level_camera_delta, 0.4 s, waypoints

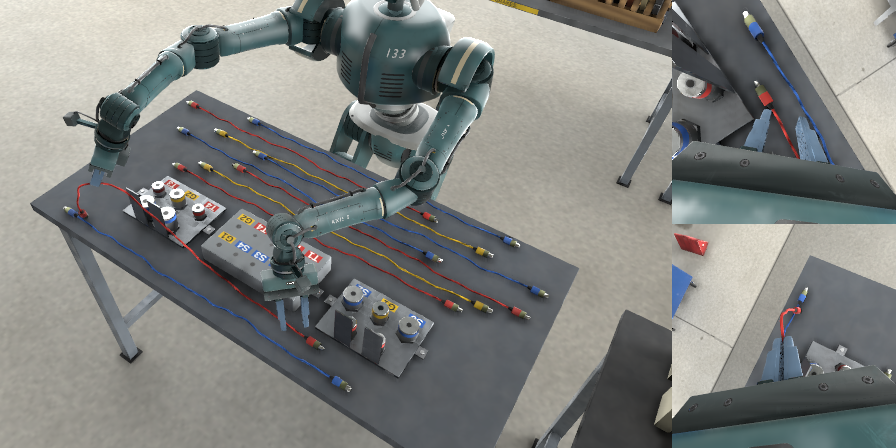R -513 891 921, -47 88 -3, -8 -1 100, 2. L -58 1020 636, 9 91 -42, -98 1 -20, 36. Base. Camera 1069, 2 74 67, 100 -3 0

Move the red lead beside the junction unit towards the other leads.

R500501500500500500498 L500540501500500500500 B500500500
